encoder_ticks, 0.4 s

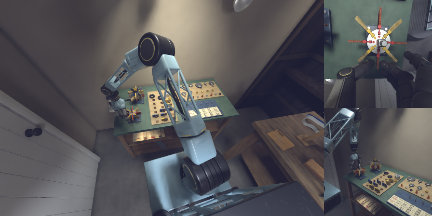R joints -8 52 34 95 -38 53 -115, 648 336 99, -8 -12 -99, -99 10 7, 14, tips 0 -22 176, 30 79 178, 0 16 177, -30 19 178. Torso joints 559. Camera 13 184 903, 60 -16 -79, -26 -96 0
1958,2645,2434,3127,1613,2656,736,14,0,-22,176,30,79,178,0,16,177,-30,19,178,559

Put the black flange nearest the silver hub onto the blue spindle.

1958,2645,2434,3127,1613,2656,736,17,0,-20,176,30,79,178,0,20,178,-30,19,178,559
